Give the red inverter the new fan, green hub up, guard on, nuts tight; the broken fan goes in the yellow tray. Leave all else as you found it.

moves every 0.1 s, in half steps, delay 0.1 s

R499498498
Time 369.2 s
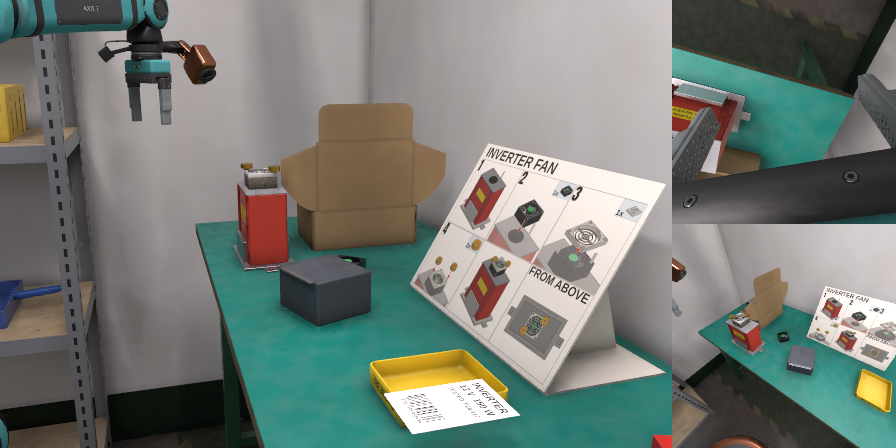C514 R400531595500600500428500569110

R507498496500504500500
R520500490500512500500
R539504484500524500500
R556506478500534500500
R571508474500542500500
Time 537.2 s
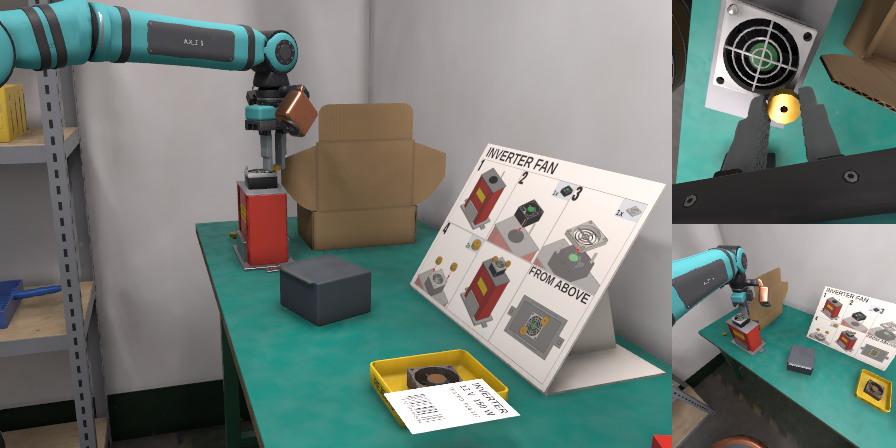C514 R468553573500600500573500568024

R499496498500640500500
R499496498500642500500
R497496499500640500500
R497496499500634500500
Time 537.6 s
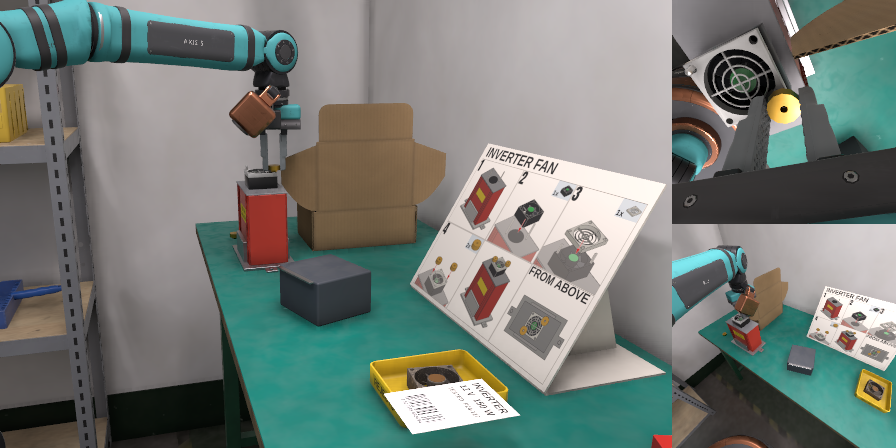C514 R468553573500600500600500500024

R497496499500600500500
hold
hold
hold
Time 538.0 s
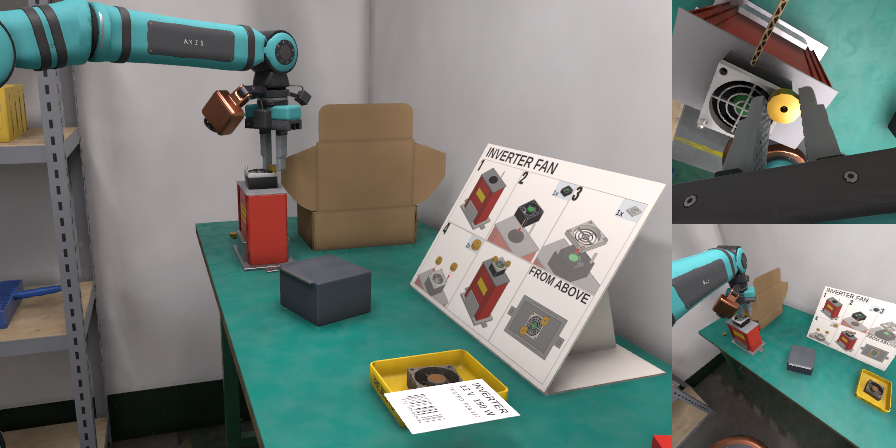C514 R468553573500600500583500444024

hold
hold
R499496498500460500510
R499496498500418500500
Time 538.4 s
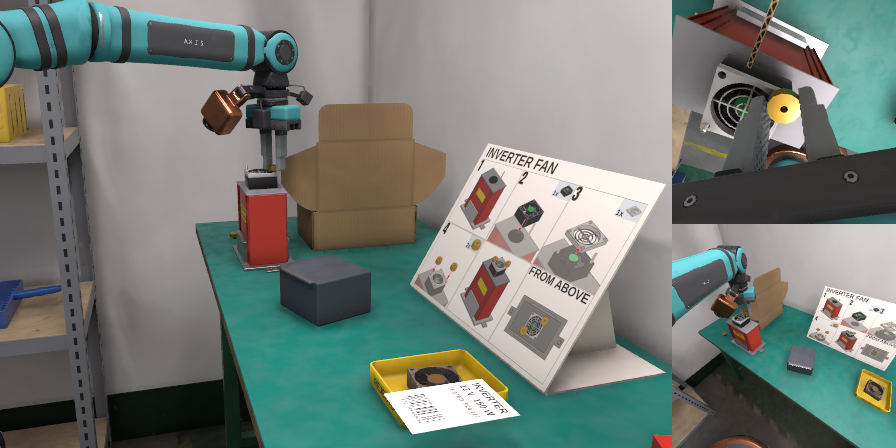C514 R468553573500600500581500442024

R499496498500382500500
R498498501500366500500
R498498501500362500500
R497498499500360500500
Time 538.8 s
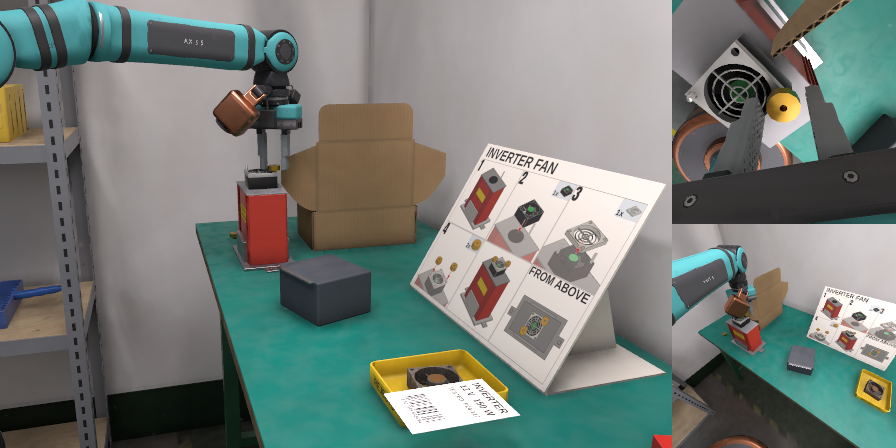C514 R469553573500600500599500488034

R497498499499360498500
R499498498499360498500
R497498499499360498500
R497498499500360500500
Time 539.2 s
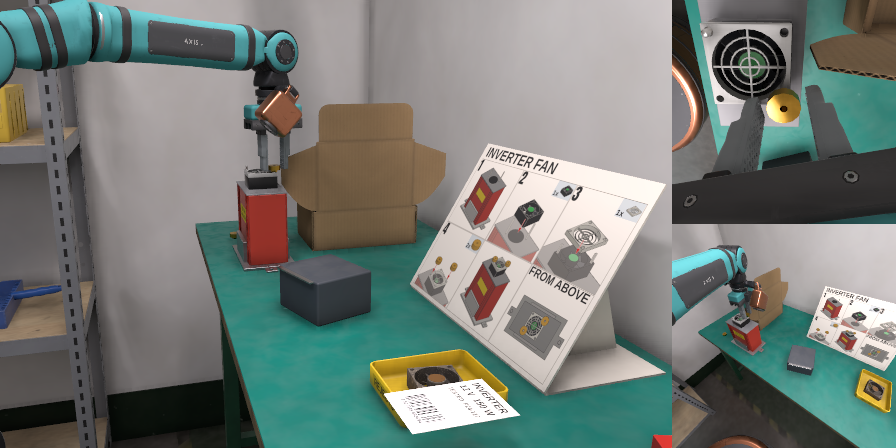C514 R468553573500600500581500558034

R497498499500360500500
R499498498500360500500
R499498498502360499500
R499498498502368499500
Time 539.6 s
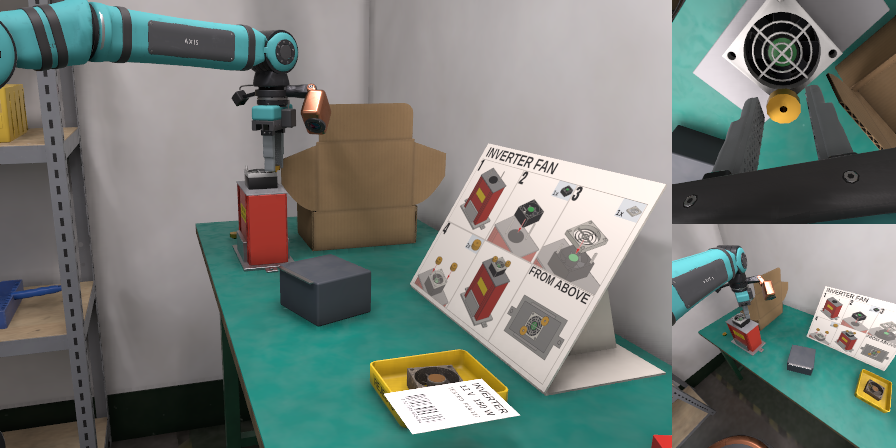C514 R468553573500600500520500598034

R497498499502402499500
hold
R497496499500476500500
hold
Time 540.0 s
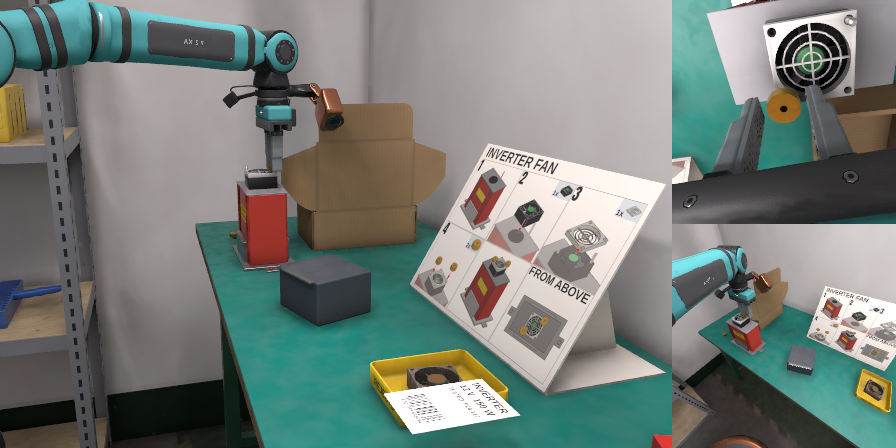C514 R468553573500600500462500593034

hold
hold
R499498498500500500485
hold
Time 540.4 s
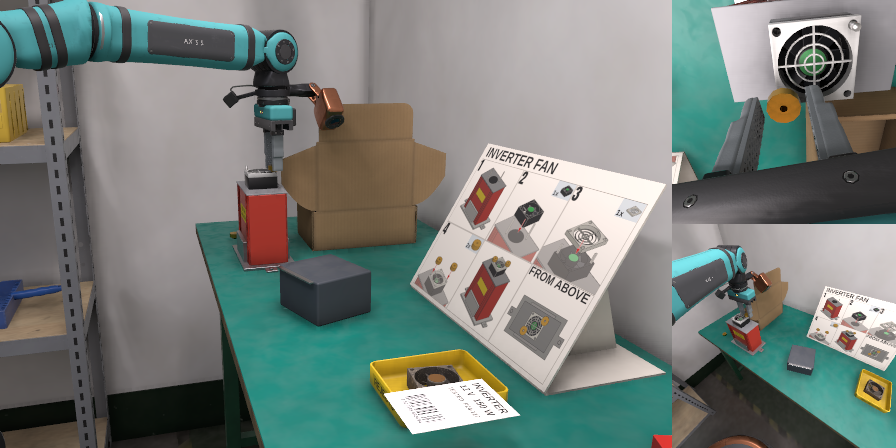C514 R468553573500600500459500591034

hold
hold
R499498498500506500500
R497498499500542500494
R497498499500582500500
